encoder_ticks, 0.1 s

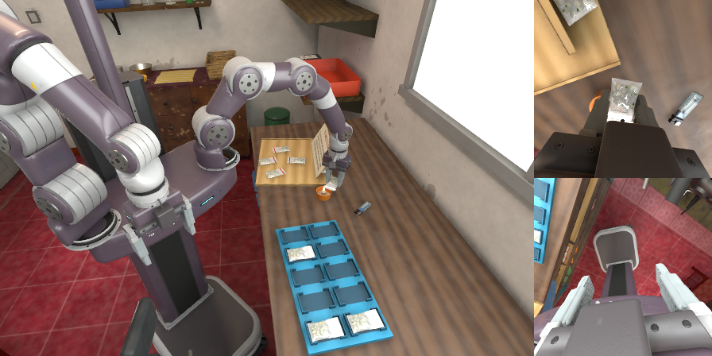R joints -24 -8 6 138 0 44 24, 262 -98 324, 0 0 -100, 0 -100 0, 94. L joints 65 39 46 63 0 31 35, 241 583 63, 0 0 -100, 98 18 0, 38. Torso joints 756. Base. Camera 696 -228 785, -57 55 -61, 72 69 -4
1775,1957,2114,3616,2048,2554,2321,94,2791,2494,2575,2766,2046,2403,2447,38,756,0,0,2048

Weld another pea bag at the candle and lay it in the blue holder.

1775,1957,2114,3616,2048,2554,2321,94,2771,2510,2561,2750,2046,2418,2456,32,756,0,0,2048
